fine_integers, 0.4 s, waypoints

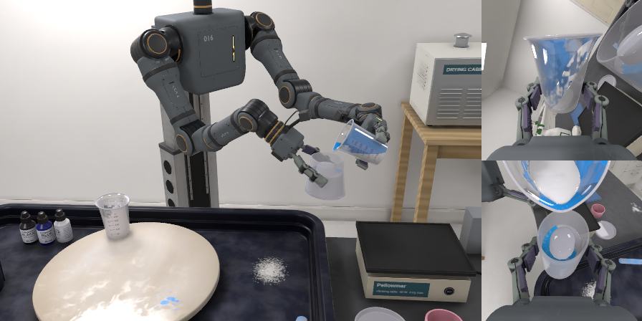R 690 -104 227, 74 37 -56, 45 -89 1, 77. L 776 -49 298, 61 -79 0, -37 -28 -89, 64. Camera 1354 -897 748, -71 56 -43, 63 77 -3
68989,-10416,22743,-25326,-6165,-13412,7684,77649,-4918,29843,-11536,18033,-21225,6446

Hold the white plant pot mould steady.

68866,-10410,22958,-25306,-6164,-13450,7197,77382,-5001,30819,-9982,18299,-20401,5897
